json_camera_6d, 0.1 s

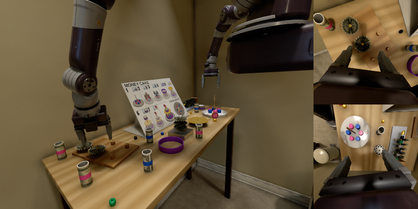R 393 -136 1021, -6 100 1, -85 -6 52, 94. L -213 117 499, -6 80 60, 95 -14 29, 76. Base. Camera 1097, -7 -98 -21
{"right": {"position": [0.393, -0.136, 1.021], "rotation": [-0.522, -0.025, -0.853, -0.851, -0.057, 0.522], "gripper": 0.094}, "left": {"position": [-0.213, 0.117, 0.499], "rotation": [-0.316, -0.582, 0.749, 0.947, -0.143, 0.289], "gripper": 0.076}, "base": [0.000, 0.000, 0.000]}

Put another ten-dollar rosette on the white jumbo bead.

{"right": {"position": [0.393, -0.136, 1.021], "rotation": [-0.522, -0.025, -0.853, -0.851, -0.057, 0.522], "gripper": 0.094}, "left": {"position": [-0.223, 0.121, 0.495], "rotation": [-0.349, -0.581, 0.736, 0.933, -0.140, 0.332], "gripper": 0.076}, "base": [0.000, 0.000, 0.000]}
